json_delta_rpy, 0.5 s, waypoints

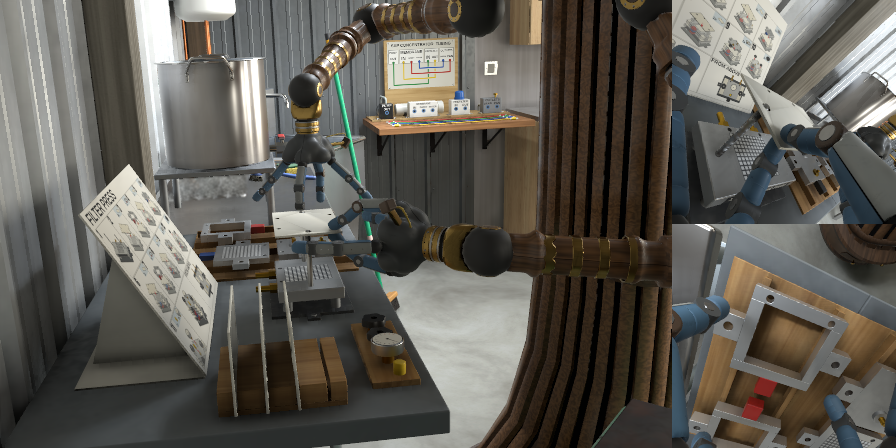R 418 -471 85, 0 0 -100, 66 75 0, 150, tips 0 -85 179, 146 0 157, 0 85 179, -145 0 159. L 592 14 151, 51 -86 1, -1 1 100, 0, tips 0 8 178, 116 0 177, 0 -8 178, -116 0 177. Base. Camera 1141 1104 484, -43 -86 -25, -89 46 -4

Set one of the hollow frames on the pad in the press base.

{"right": {"position": {"x": 0.1, "y": -0.1, "z": -7.1}, "grip": 0.74, "thumb": {"thumb_x": 0.0, "thumb_y": 5.0, "thumb_z": 0.0}, "index": {"index_x": -0.1, "index_y": 0.0, "index_z": 0.1}, "middle": {"middle_x": 0.0, "middle_y": -5.0, "middle_z": 0.0}, "ring": {"ring_x": -1.0, "ring_y": 0.0, "ring_z": -1.0}}, "left": {"position": {"x": 0.6, "y": -0.2, "z": -8.0}, "rotation": {"roll": 0.1, "pitch": 0.1, "yaw": -0.1}, "thumb": {"thumb_x": 0.0, "thumb_y": -20.0, "thumb_z": -13.0}, "index": {"index_x": 0.8, "index_y": 0.0, "index_z": -0.5}, "middle": {"middle_x": 1.0, "middle_y": 29.0, "middle_z": -21.0}, "ring": {"ring_x": -0.8, "ring_y": 0.0, "ring_z": -0.5}}, "base": {"forward": 0.1, "left": 0.0, "turn_left": 0.0}}
